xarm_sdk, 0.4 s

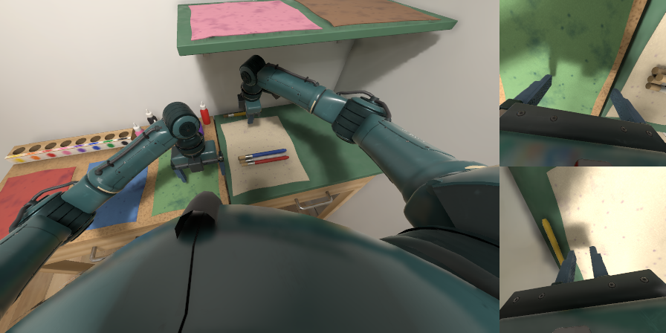R 633 -137 847, 28 -1 -96, -96 2 -28, 27. L 412 61 830, 0 0 -100, 0 -100 0, 110. Base. Head -13 54. Camera 100 -16 1269, 57 -13 -81, -22 -97 0
right.set_servo_cartesian([633.1, -137.4, 846.8, -164.0, -0.1, -91.4])
right.set_gripper_position(207)
left.set_servo_cartesian([411.6, 60.9, 830.1, -180.0, 0.0, 0.0])
left.set_gripper_position(850)
base.move(0.0, 0.0, 0.0)
head.move(-12.9, 54.2)

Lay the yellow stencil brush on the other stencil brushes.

right.set_servo_cartesian([687.0, -133.5, 846.0, -158.3, -0.2, -91.3])
left.set_servo_cartesian([411.8, 60.8, 829.9, -180.0, 0.0, 0.0])
